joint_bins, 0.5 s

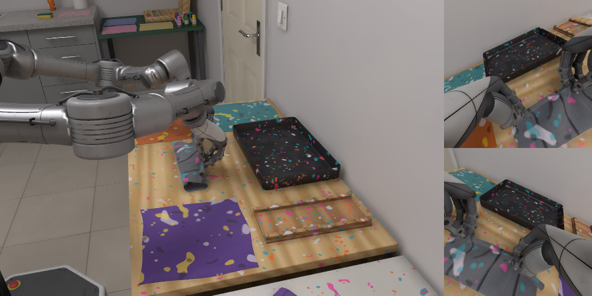R joints 84 46 -84 84 -99 58 -115, 661 -58 856, -27 22 -94, 96 -1 -28, 0, tips 18 49 132, 27 61 135, 6 59 134, -11 54 132. L joints 56 38 -49 105 54 -87 71, 665 83 856, -27 -22 -94, -96 0 27, 0, tips 18 -49 132, 24 -61 136, 6 -58 134, -11 -54 131. Torso joints 631. Base. Camera 524 -1008 1427, 17 85 -49, 97 -22 -4

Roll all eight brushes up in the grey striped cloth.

128 127 128 125 129 128 125 1 128 128 128 128 128 128 128 128 128 128 128 128 129 127 128 124 128 129 126 1 128 128 128 128 128 128 128 128 128 128 128 128 128 128 128 128
